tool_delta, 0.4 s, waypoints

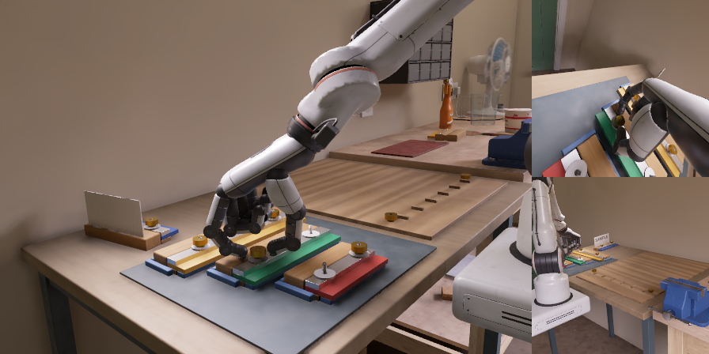R -25 283 641, 1 100 0, -97 1 22, 14, tips 16 41 155, 33 89 156, 9 63 99, -14 58 88, -31 58 79. Camera 317, -1 24 97, 100 4 0

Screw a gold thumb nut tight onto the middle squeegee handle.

R500500500500500500486t497514499i503488498m500500500r500500499l500500500
